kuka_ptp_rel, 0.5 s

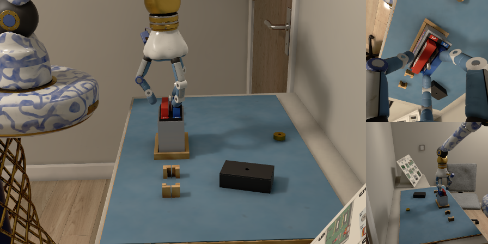R joints -22 27 -41 112 25 49 -50, 472 -82 134, 2 1 -100, 96 29 3, 50, tips 0 -34 147, 30 15 145, -28 15 144. Torso joints 571. Camera 777 -1006 471, -26 89 -38, 96 28 -2

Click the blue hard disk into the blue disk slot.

PTP_REL {A1 -1.89, A2 -3.87, A3 -1.97, A4 -1.25, A5 -3.52, A6 3.95, A7 2.76}
GRIP(67.8)
SET_thumb({thumb_x 0.0, thumb_y -8.8, thumb_z -0.3})
SET_index({index_x 7.4, index_y 5.0, index_z 0.9})
SET_middle({middle_x -9.4, middle_y 5.4, middle_z 1.9})
